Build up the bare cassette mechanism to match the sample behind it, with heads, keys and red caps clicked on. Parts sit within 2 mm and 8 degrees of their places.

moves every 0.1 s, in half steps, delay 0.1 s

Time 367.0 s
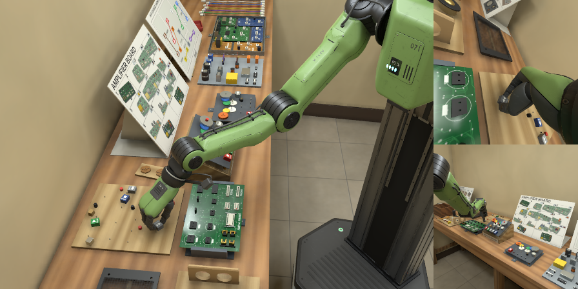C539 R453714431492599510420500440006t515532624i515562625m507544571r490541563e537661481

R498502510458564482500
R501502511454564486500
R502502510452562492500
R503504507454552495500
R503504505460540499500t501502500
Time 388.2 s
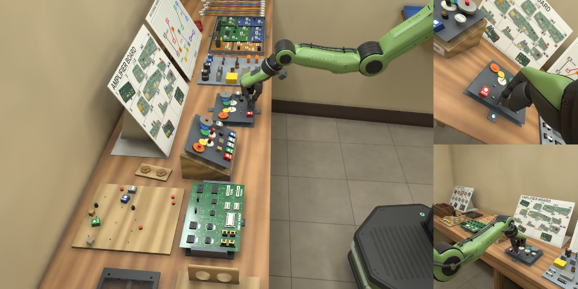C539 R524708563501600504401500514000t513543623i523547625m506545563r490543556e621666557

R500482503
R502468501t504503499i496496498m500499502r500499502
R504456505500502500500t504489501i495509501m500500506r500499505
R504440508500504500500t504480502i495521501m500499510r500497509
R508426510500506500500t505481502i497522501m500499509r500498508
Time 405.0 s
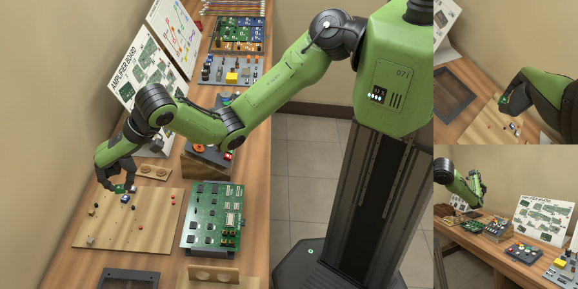C539 R439661415500600500400500491009t515530624i516563625m506545563r490543556e500659460

B472501476
R503496508 B463501468
B455501462
R502498502 B447502455
R502498501 B441503448
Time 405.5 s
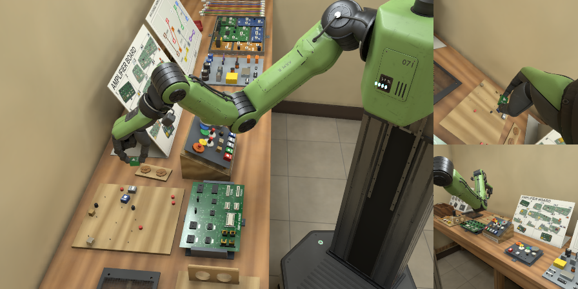C539 R445661441500600500400500501009t515530624i516563625m506545563r490543556e511659481

B436503443
B432504441
R502498499500500500500 B428504438
B426504436
B427504437
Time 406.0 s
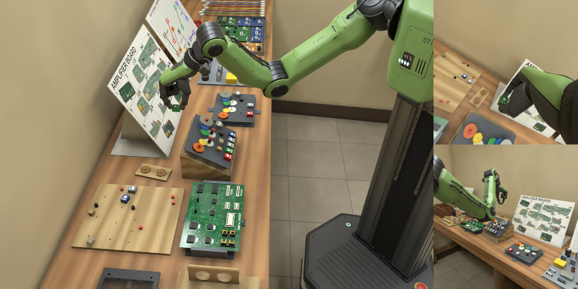C539 R469661498500600500402500521009t515530624i516563625m506545563r490543556e541659523

B428505436
B430504439
B434504444
B439503448
B445503451
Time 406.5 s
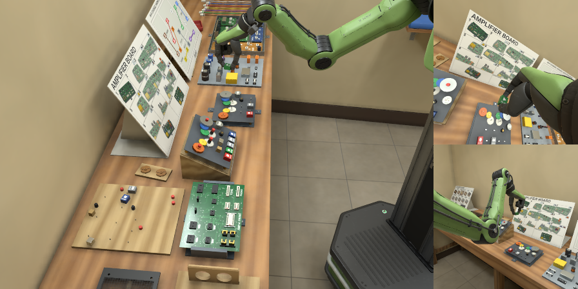C539 R512660556500600500410500544009t515530624i516563625m506545563r490543556e591659566

B452503459
R499502499 B460502465
B468502475
B478501483
R496502496 B488501490
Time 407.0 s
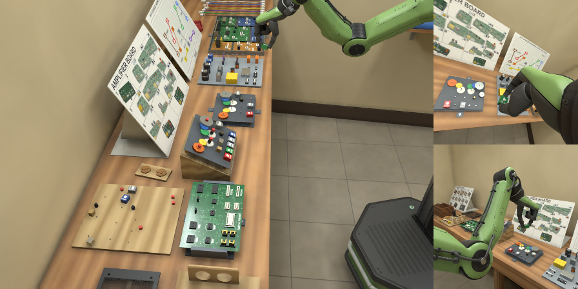C539 R541660583500600500417500556009t515530624i516563625m506545563r490543556e618659581

hold
hold
hold
R501498501
hold
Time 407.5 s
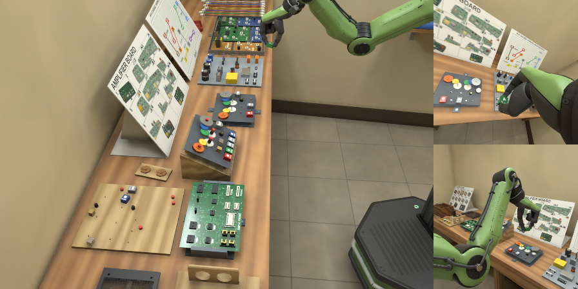C539 R542661584500600500417500556009t515530624i516563625m506545563r490543556e619659581

hold
hold
hold
R492498488500494500500 B500500500
R483496474500486500500
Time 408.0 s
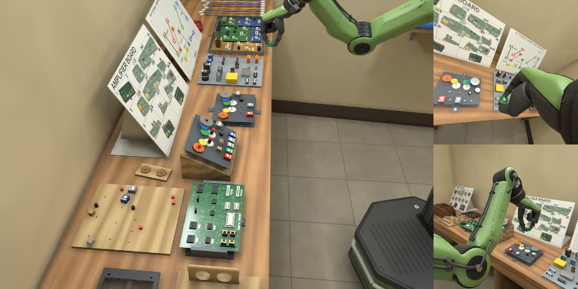C539 R542661584500600500417500556009t515530624i516563625m506545563r490543556e619659581

R471494458500478500500t502510497
R460496446500474500500
R451508435499470501500
R449526428499468501500
R453550432499472501500
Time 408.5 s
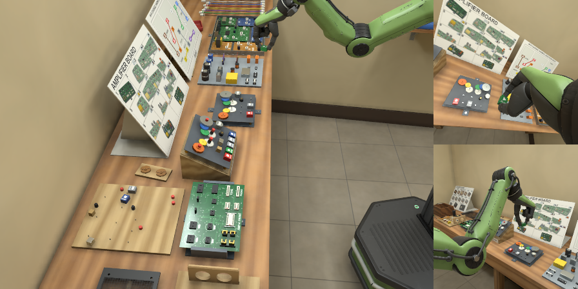C539 R534660574500600500408500540008t516531624i516563625m506545563r490543556e614657573

R460568443500476500500
R468584455500482500500
R474590463499486501500
R480594471499488501500
R484590475500490503500
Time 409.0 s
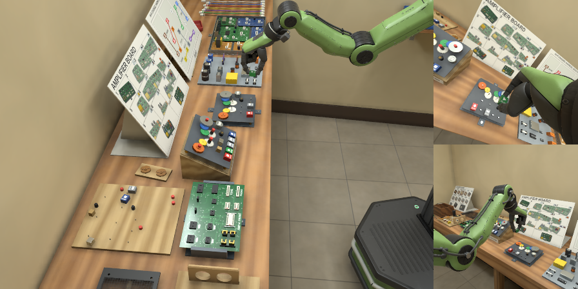C539 R525678560501600500402501521008t516531624i516563625m506545563r490543556e615660563

R491580484500492503500
R494568489
R495548493500496500500
R497534495
R497516497
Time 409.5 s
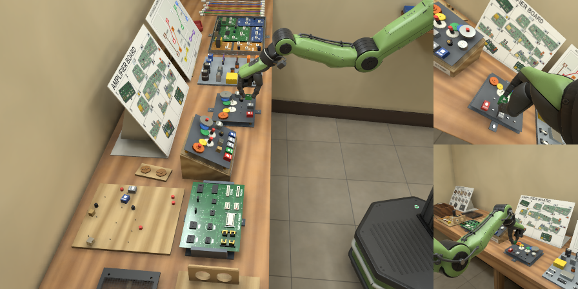C539 R522697556500600500401500515008t516531624i516563625m506545563r490543556e618664560

hold
Rt500509498
hold
hold
hold
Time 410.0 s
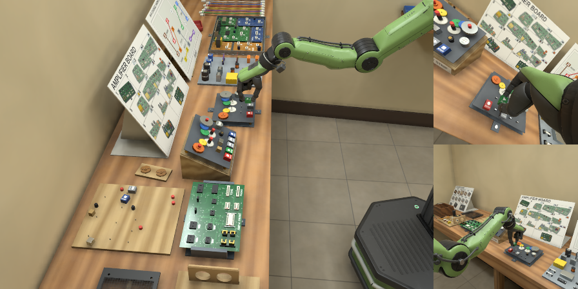C539 R521699556500600500401500514009t516531624i516563625m506545563r490543556e618664560

R507508501
R511518502
R511530502
R506536502
R503536500
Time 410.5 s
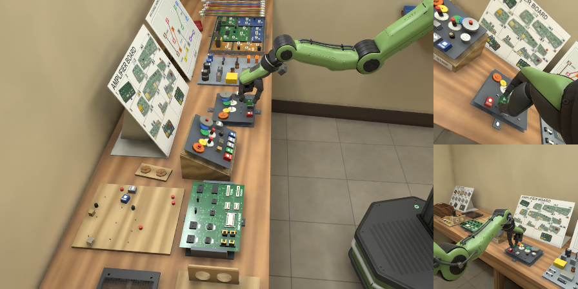C539 R523702556500600500401500514009t515531624i516563625m506545563r490543556e620666560

R500524500
R500512500
hold
hold
hold
R500502500
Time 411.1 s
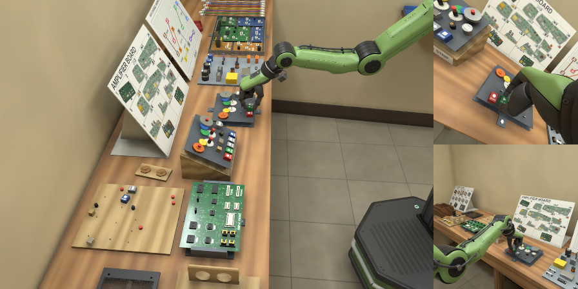C539 R523708556500600500401500514009t515531624i516563625m506545563r490543556e621667560

R501504501
R501508501
R501508501
R500506500
R500504500
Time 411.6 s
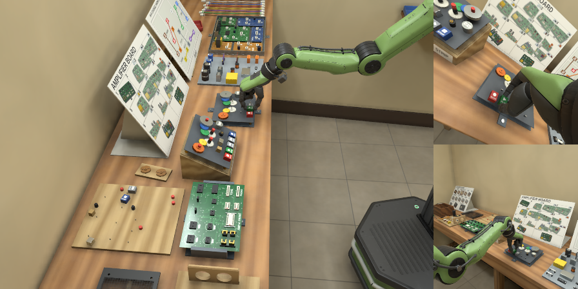C539 R523709557500600500401500514009t515531624i516563625m506545563r490543556e621667561

hold
hold
R501502499
hold
R500502500
hold
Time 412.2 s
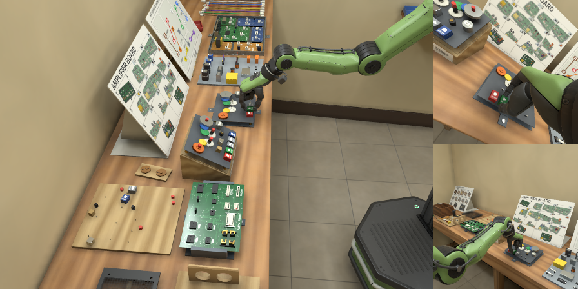C539 R523710557500600500401500514008t515531624i516563625m506545563r490543556e621667560

hold
hold
Rt500505499i500495499
Rt500501500i500499500
Rt500499500i500502500
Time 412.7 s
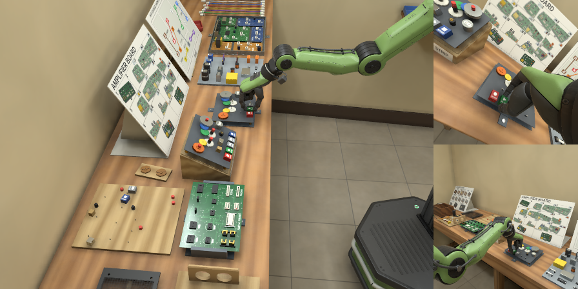C539 R523710557500600500401500514009t515530624i515563625m506545563r490543556e621667561

Rt500498500i500502500
hold
Ri500501500
Rt500499500m500499502r500499502
Rt500499500m500499505r500499505
R501496499m500500506r500499505
